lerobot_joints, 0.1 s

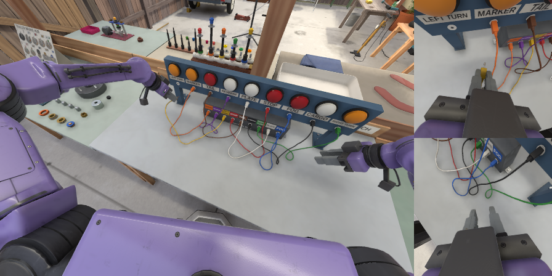R joints 145 120 49 127 -56 -105 4, 397 -387 162, 35 36 -87, 71 -71 0, 29. L joints 130 42 36 89 -39 -46 -3, 636 242 174, 40 -30 -87, -60 -80 1, 12. Torso joints 740. Base. Head 7 56. Camera 121 9 624, 55 7 -83, 12 -99 0
{"right_j1.pos": 145.3, "right_j2.pos": 120.4, "right_j3.pos": 49.3, "right_j4.pos": 127.3, "right_j5.pos": -56.2, "right_j6.pos": -104.6, "right_j7.pos": 4.2, "right_grip.pos": 31, "left_j1.pos": 129.9, "left_j2.pos": 41.9, "left_j3.pos": 35.7, "left_j4.pos": 89.2, "left_j5.pos": -38.7, "left_j6.pos": -45.7, "left_j7.pos": -2.7, "left_grip.pos": 13, "t1.pos": 740.3, "forward.pos": 0.0, "left.pos": 0.0, "turn_left.pos": 0.0, "pan.pos": 7.1, "tilt.pos": 56.1}

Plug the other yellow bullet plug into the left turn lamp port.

{"right_j1.pos": 145.3, "right_j2.pos": 120.4, "right_j3.pos": 49.3, "right_j4.pos": 127.3, "right_j5.pos": -56.2, "right_j6.pos": -104.6, "right_j7.pos": 4.2, "right_grip.pos": 31, "left_j1.pos": 124.3, "left_j2.pos": 33.1, "left_j3.pos": 34.5, "left_j4.pos": 74.2, "left_j5.pos": -35.1, "left_j6.pos": -45.1, "left_j7.pos": 4.8, "left_grip.pos": 0, "t1.pos": 740.3, "forward.pos": 0.1, "left.pos": 0.0, "turn_left.pos": 0.0, "pan.pos": 7.1, "tilt.pos": 56.1}
